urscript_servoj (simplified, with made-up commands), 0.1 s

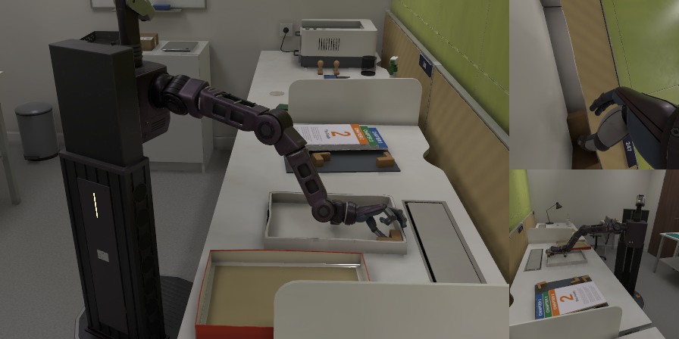R joints 28 87 -124 55 -26 -56 164, 127 -820 38, -4 -82 -57, 68 -44 59, 44, tips 13 11 105, 20 68 105, 6 68 105, -8 34 56, -18 33 50. Torso joints 578. Base. Camera -1144 -1134 812, 78 46 -42, 51 -86 -1
servoj([0.4859, 1.5183, -2.1562, 0.9513, -0.4461, -0.9757, 2.8570])
rq_move(115)
set_thumb([0.013, 0.011, 0.105])
set_index([0.020, 0.068, 0.105])
set_middle([0.006, 0.068, 0.105])
set_ring([-0.008, 0.034, 0.056])
set_little([-0.018, 0.033, 0.050])
set_torso([0.578])
set_base([0.000, 0.000, 0.0000])

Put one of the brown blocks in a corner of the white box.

servoj([0.4678, 1.5123, -2.1658, 0.9357, -0.4405, -0.9764, 2.8835])
set_index([0.021, 0.068, 0.105])
set_middle([0.005, 0.069, 0.105])
set_ring([-0.008, 0.034, 0.055])
set_little([-0.018, 0.033, 0.049])
set_base([0.000, 0.000, -0.0004])
